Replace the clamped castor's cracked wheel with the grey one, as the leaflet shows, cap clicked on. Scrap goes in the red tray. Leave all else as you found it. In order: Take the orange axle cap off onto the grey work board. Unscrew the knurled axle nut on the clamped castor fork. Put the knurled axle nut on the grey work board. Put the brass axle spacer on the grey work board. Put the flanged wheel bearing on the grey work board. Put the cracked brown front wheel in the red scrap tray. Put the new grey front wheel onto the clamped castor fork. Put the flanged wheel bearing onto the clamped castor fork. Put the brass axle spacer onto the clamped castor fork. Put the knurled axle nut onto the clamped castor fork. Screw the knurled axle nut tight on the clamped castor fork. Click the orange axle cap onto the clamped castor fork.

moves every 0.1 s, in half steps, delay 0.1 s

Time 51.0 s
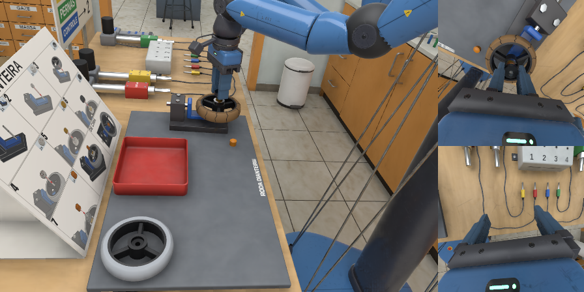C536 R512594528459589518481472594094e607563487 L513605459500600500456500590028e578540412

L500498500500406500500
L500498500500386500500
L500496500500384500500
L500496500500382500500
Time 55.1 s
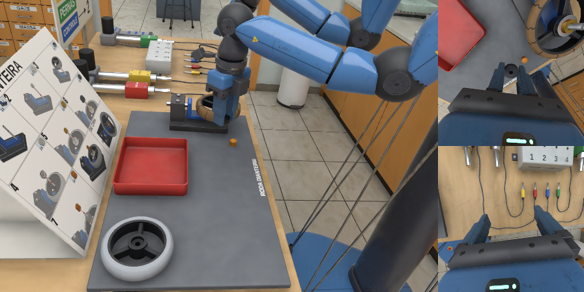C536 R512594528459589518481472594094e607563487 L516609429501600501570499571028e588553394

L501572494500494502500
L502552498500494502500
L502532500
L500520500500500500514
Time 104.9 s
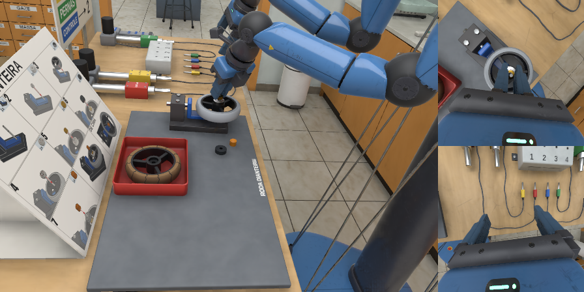C536 R512594528459589518481472594094e607563487 L512605461473589537581500559016e595556396

L503504505
L499504506
L495506505
L494502499
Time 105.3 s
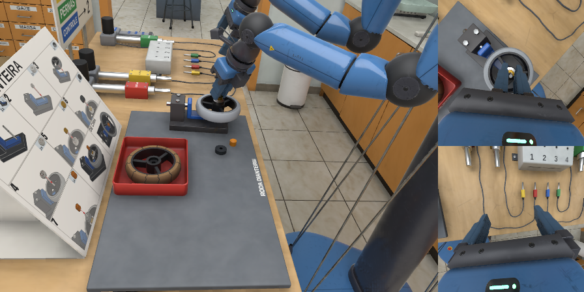C536 R512594527459589518481472594094e607563487 L512606462472589537581501559016e595556396

L497500495
L501500494
L505500495
L504502499
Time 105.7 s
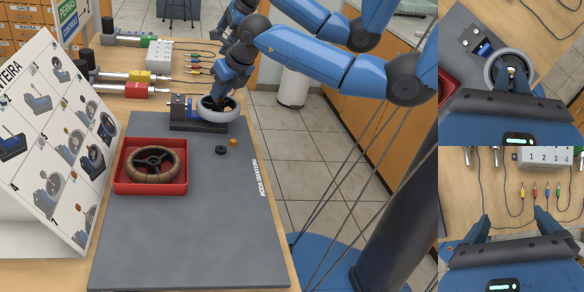C536 R513594528459589518482472594094e607563487 L512606461472589537581500559015e595556396

L500504502
hold
hold
hold
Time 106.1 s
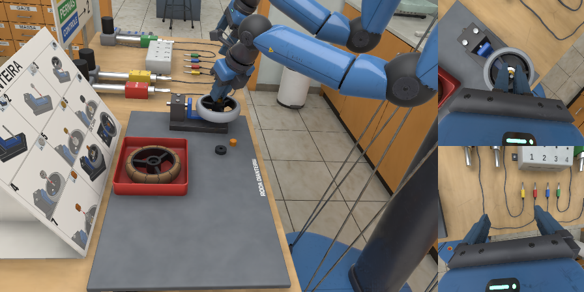C536 R512594528459589518481472594094e607563487 L512607461472589537581500559015e595556396

L500502500500500500516
hold
hold
hold
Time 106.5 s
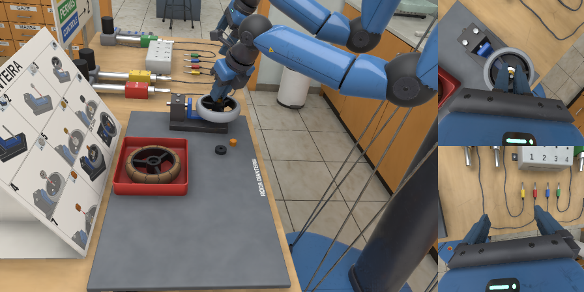C536 R512594528459589518481472594094e607563487 L512607462472589537581500559015e595556396

hold
hold
L500496500
L500486500
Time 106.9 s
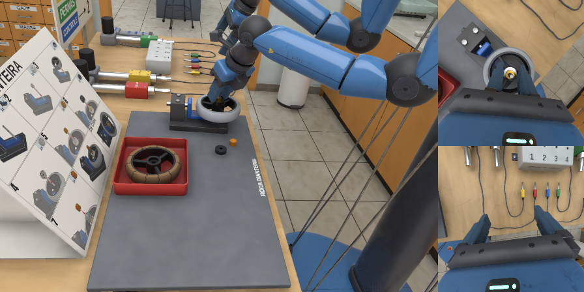C536 R512594528459589518481472594094e607563487 L512607462472589537581500559031e595556396

L502474500
L500458500
L501448494498500498510
L503454458492496490500
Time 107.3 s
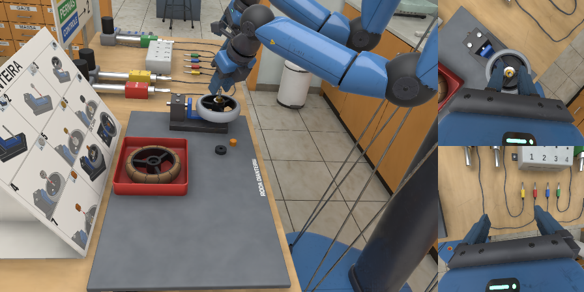C536 R512594528459589518481472594094e607563487 L512600461472589537581500559031e595556396

L509472420484492483500
L511492399481490479500
L510508396479488480500
L510536404477488480500
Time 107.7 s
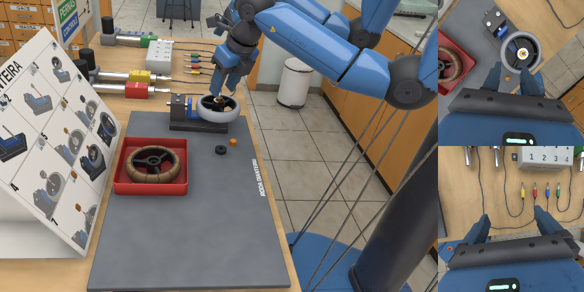C536 R512594528459589518481472594094e607563487 L514595444482595525577498564041e594556393

L511564420477488480500
L508584443477488480500
L507588466478490482500
L504574483483492487500
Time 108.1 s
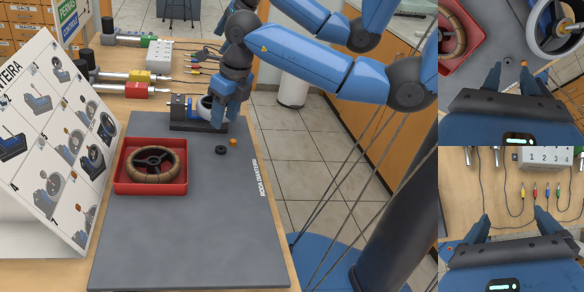C536 R512594528459589518481472594094e607563487 L516610429495600508570498571041e592556391

L502552491488494492500
L503526495493496497500
L502506500
L502500500500500500500
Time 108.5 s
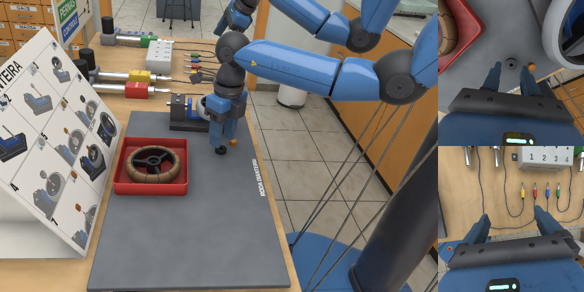C536 R512594528459589518481472594094e607563487 L516620427500600500567500574041e589554393

hold
L500502500
L500520502
L500536502
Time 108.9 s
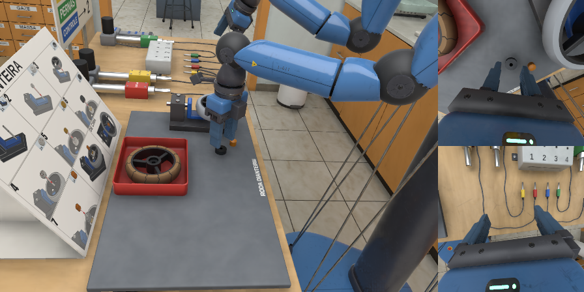C536 R512594528459589518481472594094e607563487 L516620427500600500567500574041e589554393

L500538500
L500528500
L500514500
hold
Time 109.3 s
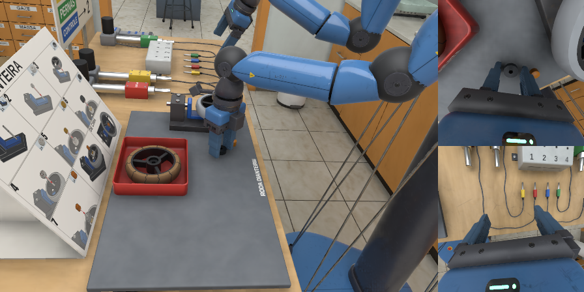C536 R512594528459589518481472594094e607563487 L516628427500600500567500574041e587553394

hold
L500500500500500500460
L500500500500500500460
L500500500500500500460
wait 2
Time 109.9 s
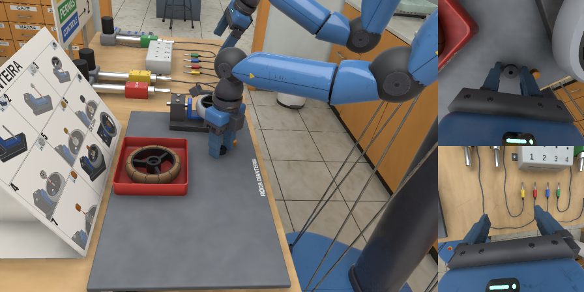C536 R512594528459589518481472594094e607563487 L516628427500600500567500574039e587553394

L500498500500500500468
hold
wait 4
L500490500
L500476500
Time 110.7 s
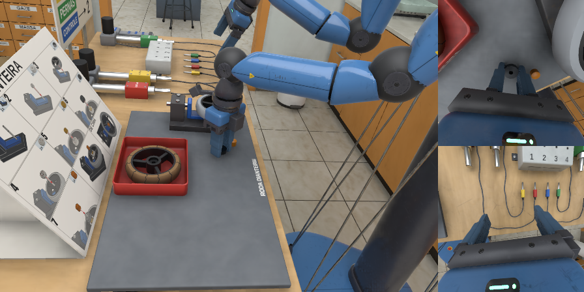C536 R512594528459589518481472594094e607563487 L516628427500600500567500574028e587553394

L502454500500502500500
L501432504
L500418510500504500500
L500412518500506498500
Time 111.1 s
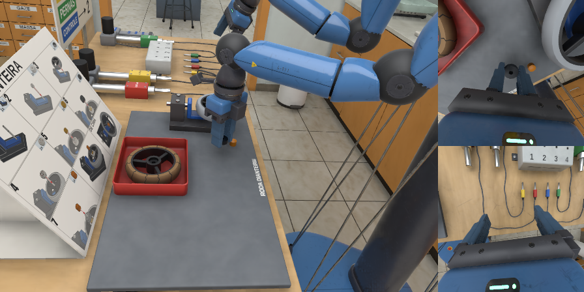C536 R512594528459589518481472594094e607563487 L516618427500600500568500573028e589554393

L497416533500506498500
L494424550
L492446569500504500500
L493470583500506500500
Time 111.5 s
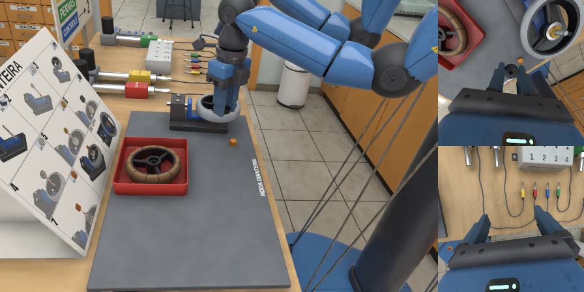C536 R512594528459589518481472594094e607563487 L516600435500600500571500571028e586551397

L493488590500506500500
L492498588500504500500
L494504569500504500500
L497508544
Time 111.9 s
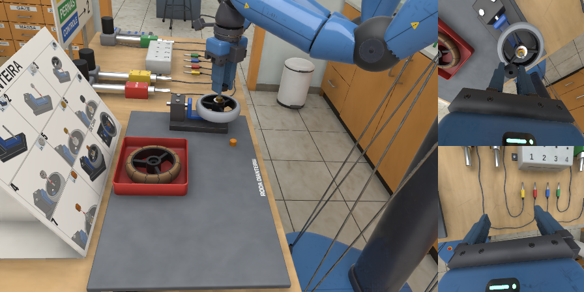C536 R512594528459589518481472594094e607563487 L514597454500600500574500568028e579543408

L498506521
hold
hold
hold
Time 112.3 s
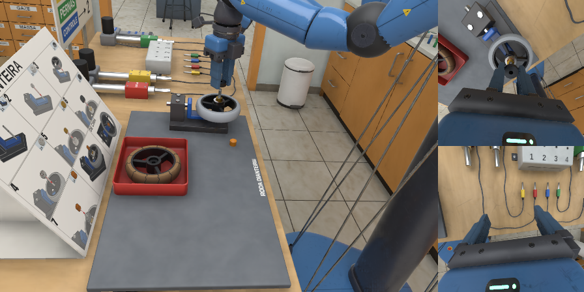C536 R512594528459589518481472594094e607563487 L513598460500600500574500567028e577540412

L502504500
L500510500
L500514500
L500512500
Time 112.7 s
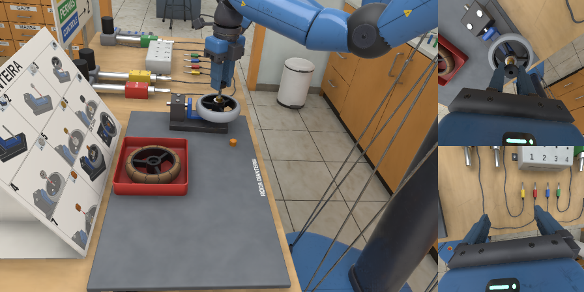C536 R512594528459589518481472594094e607563487 L514599460500600500574500567028e578540412

hold
hold
L500500500
hold
L500500500
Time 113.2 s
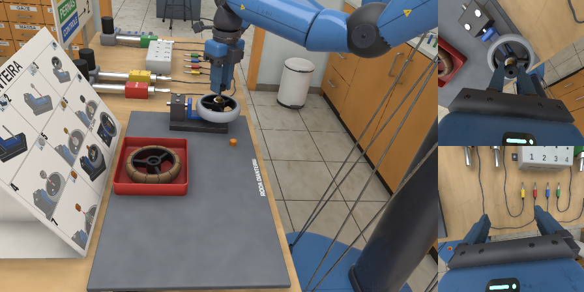C536 R512594528459589518481472594094e607563487 L513601460500600500574500567028e577540412

L500510500
L502518500
L502518500
L500516500500508500500
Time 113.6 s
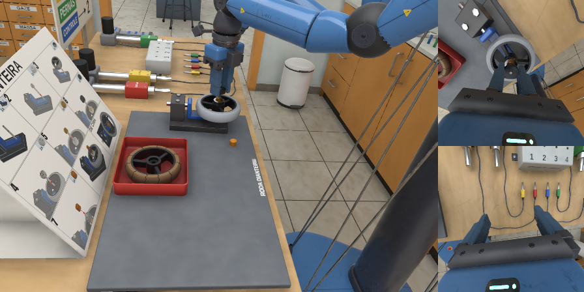C536 R512594528459589518481472594094e607563487 L514603460500600500574500567028e577540412

L500510500500550500500
L500502500502594500500
L500502500502614500500
L500502500500618500500
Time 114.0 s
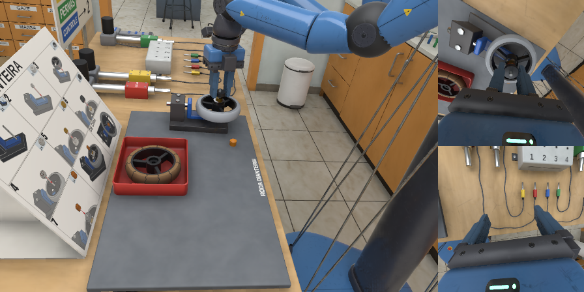C536 R512594528459589518481472594094e607563487 L514605459500600500597500525028e577540412

L500502500500618500500
L500502500500618500500
L500502500500618500500
L500502500500618500500
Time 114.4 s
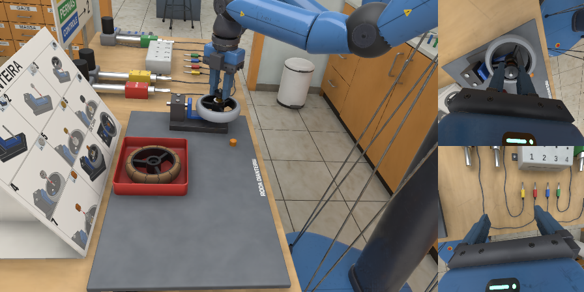C536 R512594528459589518481472594094e607563487 L514605459500600500580500440028e577540412

L500502500500618500500
L500502500500618500500
L500502500500618500500
L500502500500618500500
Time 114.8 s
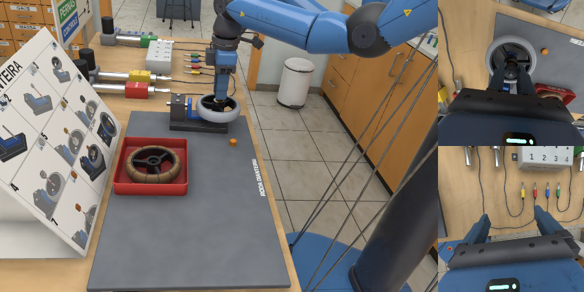C536 R512594528459589518481472594094e607563487 L514605459500600500503500400028e577540412

L500502500500618500500
L500502500500618500500
L500502500500618500500
L500502500500618500500
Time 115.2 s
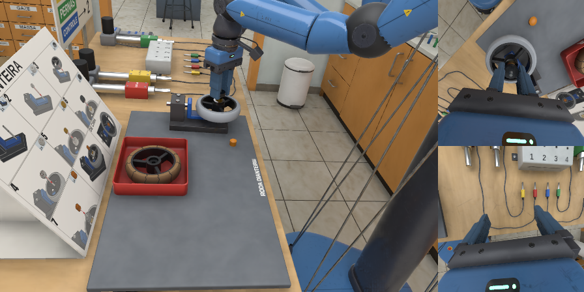C536 R512594528459589518481472594094e607563487 L514605459500600500424500435028e577540412

L500502500500618500500
L500502500500616500500
L500502500500618500500
L500502500500618500500
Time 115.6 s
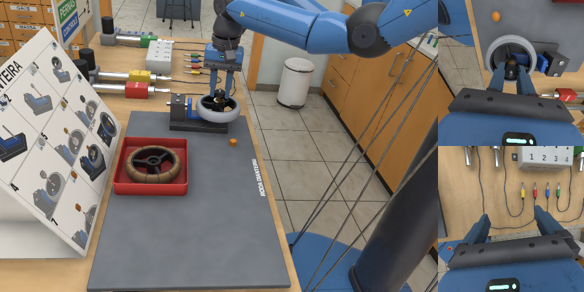C536 R512594528459589518481472594094e607563487 L514605459500600500402500519028e577540412

L500502500500618500500
L500502500500618500500
L500502500500618500500
L500502500500618500500
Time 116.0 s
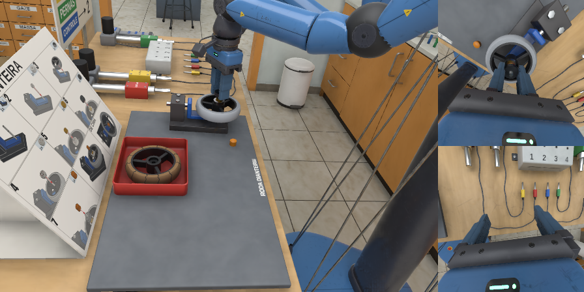C536 R512594528459589518481472594094e607563487 L514605459500600500454500589028e577540412

L500502500500618500500
L500502500500610500510
L500502500500568500500
L500502500500524500500
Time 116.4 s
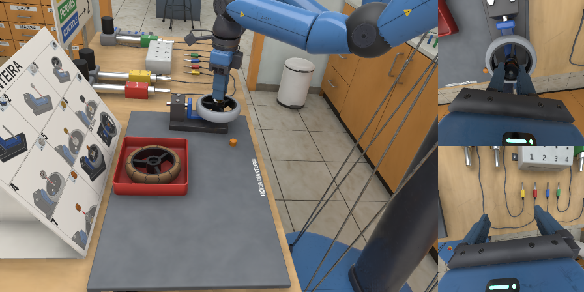C536 R512594528459589518481472594094e607563487 L514605459500600500533500594028e577540412

hold
hold
hold
L500498500500492500500
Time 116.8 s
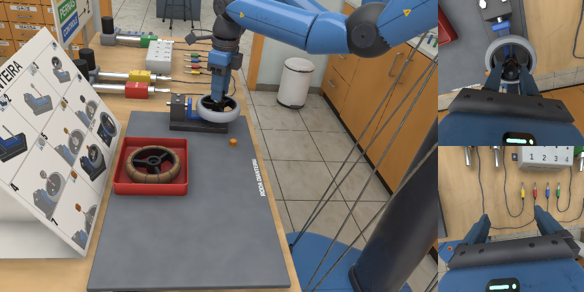C536 R512594528459589518481472594094e607563487 L513606460500600500537500593038e577540412

L502498500500450500500
L502496500500406500500
L500496500500386500500
L500498500500382500500
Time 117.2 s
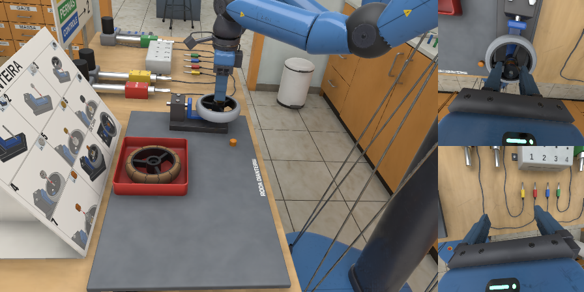C536 R512594528459589518481472594094e607563487 L514605460500600500490500600038e577540412

L500500500500382500500
L500500500500382500500
L500500500500382500500
L502498500500384500500
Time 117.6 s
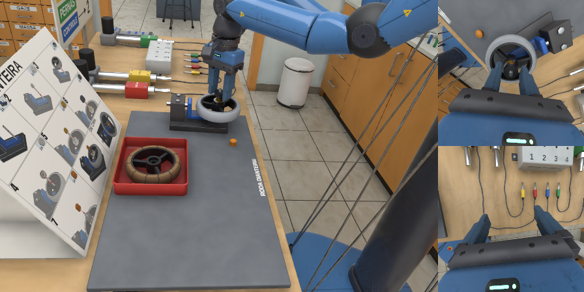C536 R512594528459589518481472594094e607563487 L513605460500600500416500554038e577540412

L502498500500384500500
L500500500500382500500
L500500500500382500500
L500500500500384500500
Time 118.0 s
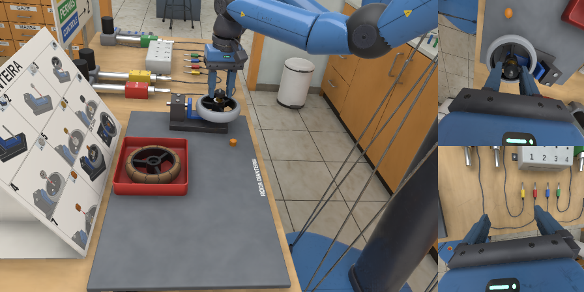C536 R512594528459589518481472594094e607563487 L514605460500600500405500468038e578541412

L500500500500384500500
L500500500500382500500
L502498500500382500500
L502498500500382500500
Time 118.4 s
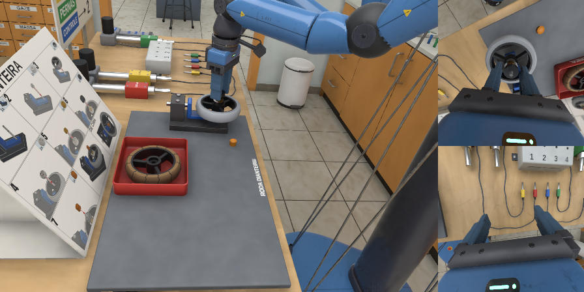C536 R512594528459589518481472594094e607563487 L514605460500600500466500406038e578540412

L500500500500384500500
L500500500502384500500
L500500498502382500500
L500500498500382500500
